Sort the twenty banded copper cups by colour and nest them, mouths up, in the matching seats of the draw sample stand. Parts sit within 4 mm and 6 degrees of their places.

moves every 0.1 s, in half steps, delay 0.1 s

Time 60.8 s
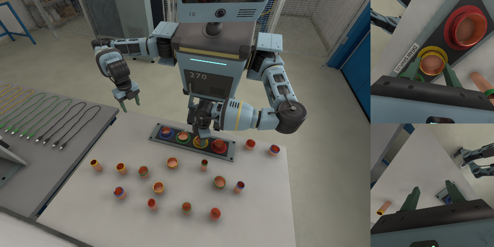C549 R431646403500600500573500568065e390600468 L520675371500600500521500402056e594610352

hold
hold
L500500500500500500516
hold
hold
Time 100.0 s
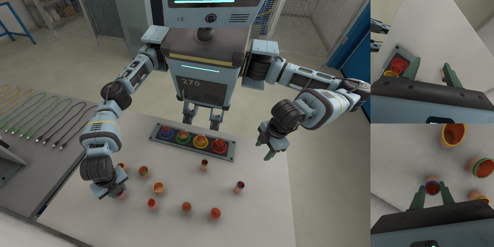C549 R434668305500600500574499567036e429609382 L579645337500600500521500402058e649596367

R501486502
R505470507
R513454525
R523448547e435482532
R532450567e428484541
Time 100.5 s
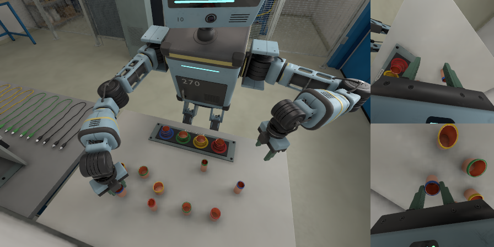C549 R435663307500600500574500567036e424608384 L579645336500600500521500402058e649596367

R540458583e431490546
R545466590e442496544 L500500500
R546474594e450498543
R550480597e457502541
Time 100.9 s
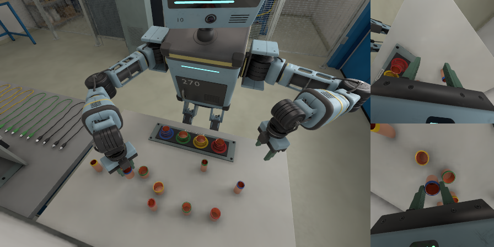C549 R444654324500600500574501568036e410605393 L579645337500600500521500402058e649596367

R550482599501500497500e464502536
R548488600e469502532
R549492601e475502526
R550494599e482504521
